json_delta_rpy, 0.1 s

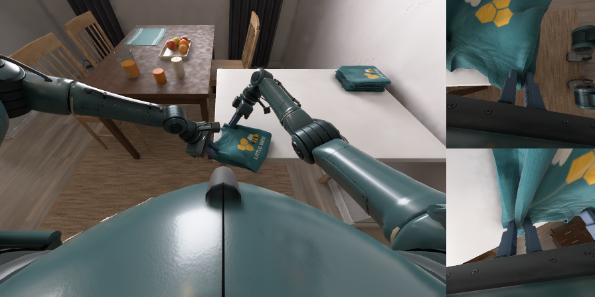R 572 -36 808, -21 48 -86, -96 5 26, 14. L 427 30 809, 9 -49 -87, -94 24 -23, 14. Base. Head 0 54. Camera 102 0 1285, 58 0 -81, 0 -100 0

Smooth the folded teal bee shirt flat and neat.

{"right": {"position": {"x": 1.5, "y": -0.9, "z": -0.1}, "rotation": {"roll": -0.8, "pitch": -0.7, "yaw": -1.2}, "grip": 0.27}, "left": {"position": {"x": -1.8, "y": 1.0, "z": 0.1}, "rotation": {"roll": 0.8, "pitch": 1.4, "yaw": -0.8}, "grip": 0.27}}
